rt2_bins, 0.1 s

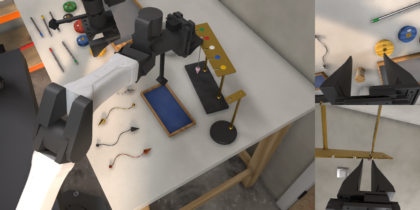R 666 71 190, 97 20 -16, -21 98 -6, 21. L 396 300 82, 5 3 -100, 6 100 3, 75. Camera 317 -488 804, 21 54 -82, 91 -40 -3

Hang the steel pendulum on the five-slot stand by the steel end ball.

0 118 126 133 129 129 129 185 128 128 128 128 128 128 0
